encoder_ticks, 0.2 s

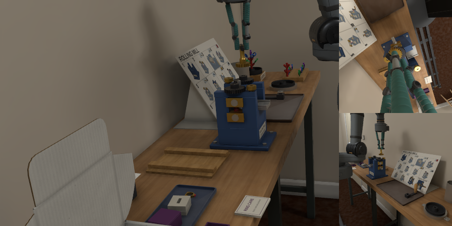R joints 33 -56 0 97 -31 99 65, 444 20 296, 0 -1 -100, -95 -31 0, 21. Torso joints 743. Base. Camera 82 1393 511, 41 -87 -28, -91 -39 -12
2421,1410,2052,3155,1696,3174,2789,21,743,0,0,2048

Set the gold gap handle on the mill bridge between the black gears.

2347,1418,2054,3111,1669,3234,2928,13,743,0,0,2048
